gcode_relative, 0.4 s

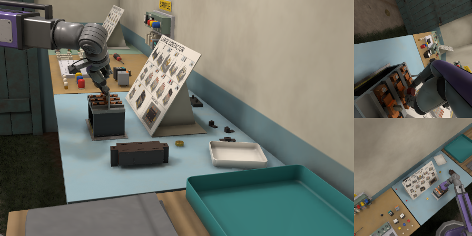R 584 69 130, 35 26 -90, -58 82 1, 0, tips 15 36 122, 16 62 122, 7 32 71, -8 29 65, -17 31 57. Base. Camera 894 -1113 479, -6 94 -34, 100 8 5

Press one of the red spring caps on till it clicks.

G91 G1 X0.1 Y0.3 Z-5.2
M100 (thumb) 1.0 5.1 -3.5
M100 (index) 1.0 -5.6 -3.0
M100 (middle) 0.0 -0.4 -1.3
M100 (little) -0.1 0.0 -0.9
